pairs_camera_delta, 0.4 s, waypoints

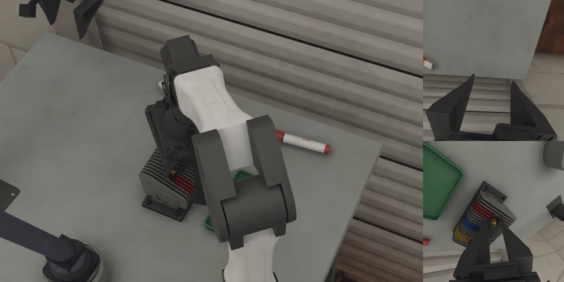R -62 50 1186, -30 42 86, -89 19 -41, 26. L -285 -225 1382, 6 61 79, -83 -42 38, 75. Camera 1052, -7 -60 -79

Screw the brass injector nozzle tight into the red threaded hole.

R: position x=+0 y=+1 z=-1 rotation rx=+14.2 ry=-18.7 rz=-38.8 | L: position x=+0 y=+0 z=+0
